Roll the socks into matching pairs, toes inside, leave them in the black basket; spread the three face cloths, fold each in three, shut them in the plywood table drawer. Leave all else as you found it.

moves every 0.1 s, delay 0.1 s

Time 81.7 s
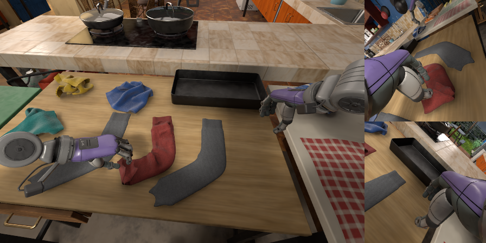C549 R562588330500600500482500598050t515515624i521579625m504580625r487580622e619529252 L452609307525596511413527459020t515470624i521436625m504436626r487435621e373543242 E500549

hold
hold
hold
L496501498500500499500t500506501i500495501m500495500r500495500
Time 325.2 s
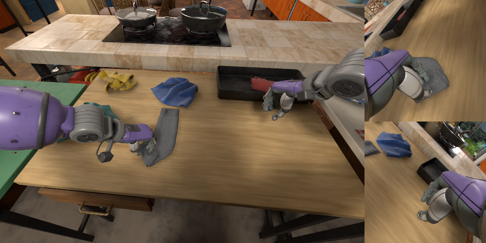C549 R566588339501600500480500598022t515528624i521565625m504565625r487566622e617531256 L466619323497600497419496442014t515467624i521438625m504439625r487444622e392529281 E500549

hold
hold
hold
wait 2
L498501499t500501500
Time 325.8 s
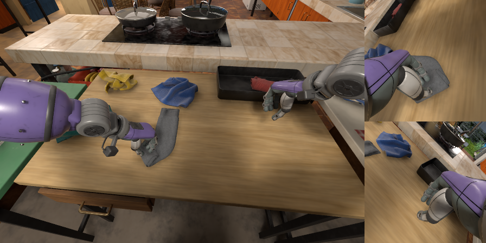C549 R566588339500600500480500598022t515528624i521565625m504565625r487566622e617531256 L466619323492600494419490442014t515467624i521438625m504439625r487444622e394528283 E500549

L497501498t500503500i500498500m500498500r500496500e495506495
L497501497t500508500i500493500m500492500r500490500e494508494
L497501498t500511500i500489500m500489500r501489500e495506495
L497501498t500509500i500491500m500490500r500486500
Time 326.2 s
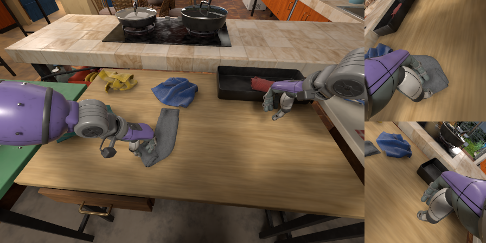C549 R566588339500600500480500598022t515528624i521565625m504565625r487566622e617531256 L465619322492600494419490442023t515472624i521434625m504434625r487437622e392530282 E500549

Li500492500m500492501
L499501499m500494501
Lr500498500
Li500498501m500497501
hold
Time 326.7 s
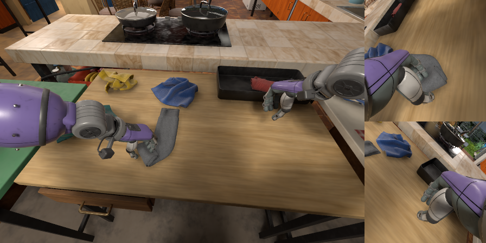C549 R566588339500600500480500598022t515528624i521565625m504565625r487566622e617531256 L464619322492600494419490442040t515479624i521425625m504425625r487426622e391531281 E500549

hold
Li499500500m500499501
Li500501500m500500501
hold
Li500501500
Li500501500m500500501
Lm500501500
L500501500501500500500i500501500
L499503499504500496500
L498504499506501492500i500501500
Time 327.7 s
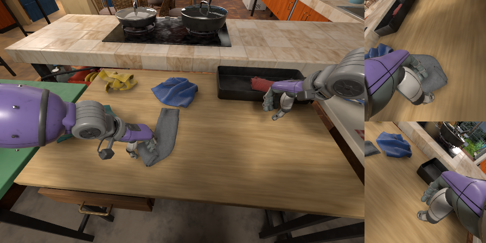C549 R566588339500600500480500598022t515528624i521565625m504565625r487566622e617531256 L464619322493600496419492442038t515479624i521426626m504427626r487426622e391531280 E500549

L498505499508501489500
L498505498508500489500
L498506498508500489500m500499500
L499506499507500489500
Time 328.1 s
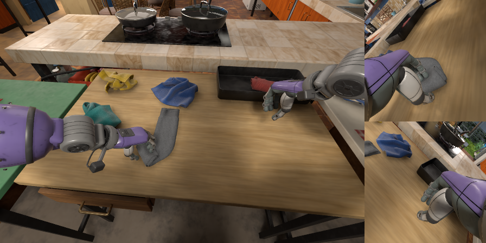C549 R566588339500600500480500598022t515528624i521565625m504565625r487566622e617531256 L464620322509599507419511443037t515479624i521427626m504427625r487426622e386536273 E500549

L499504499504500493500
hold
hold
hold
hold
